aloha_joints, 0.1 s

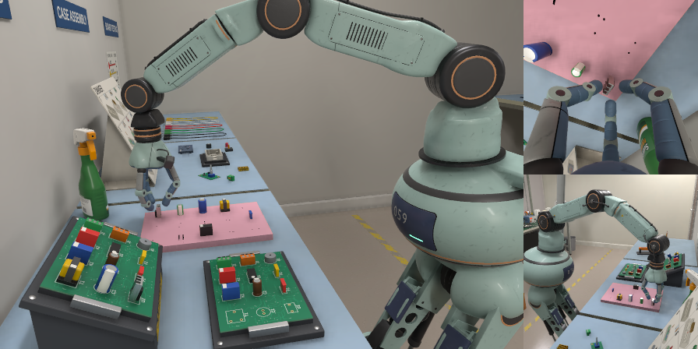R joints 21 58 59 3 57 -18, 595 -242 53, 0 0 -100, 100 -8 0, 28, tips 0 -22 146, 19 11 146, -19 11 146. Torso joints 287. Base. Camera 587 687 400, -25 -92 -31, -96 27 -3
[0.375, 1.005, 1.033, 0.054, 0.991, -0.319, 0.20, 0.000, -0.022, 0.146, 0.019, 0.011, 0.146, -0.019, 0.011, 0.146, 0.287, 0.000, 0.000, 0.000]

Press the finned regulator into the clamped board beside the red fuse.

[0.373, 1.024, 1.027, 0.054, 0.976, -0.318, 0.20, 0.000, -0.022, 0.146, 0.019, 0.012, 0.146, -0.020, 0.011, 0.146, 0.287, 0.000, 0.000, 0.000]
